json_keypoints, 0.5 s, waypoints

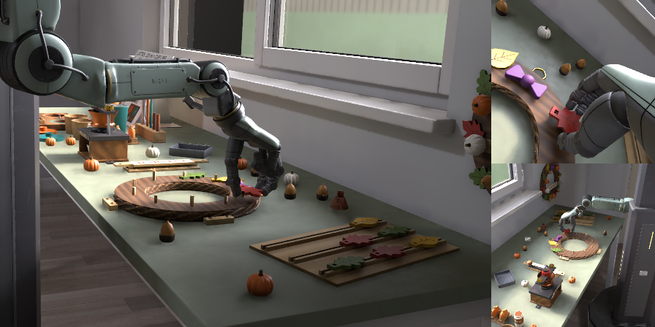R 160 477 50, 0 0 -100, 31 95 0, 41, tips 20 25 149, 30 85 150, 8 86 150, -13 51 68. Base. Camera 1035 -559 380, -64 74 -20, 75 66 5
{"arm": {"points": [159.4, 476.8, 170.3, 150.1, 448.1, 50.2, 169.2, 506.2, 50.4], "thumb": [19.6, 25.4, 148.7], "index": [30.5, 84.8, 149.6], "middle": [7.8, 86.4, 150.1], "ring": [-13.2, 51.5, 68.0]}, "base": [0.0, 0.0, 0.000]}

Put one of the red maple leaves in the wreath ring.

{"arm": {"points": [159.3, 476.9, 166.4, 152.4, 455.3, 46.3, 166.8, 499.1, 46.5], "thumb": [20.7, 41.6, 144.8], "index": [29.7, 77.7, 148.1], "middle": [8.3, 77.3, 147.1], "ring": [-13.2, 51.6, 68.0]}, "base": [0.1, 0.0, 0.000]}
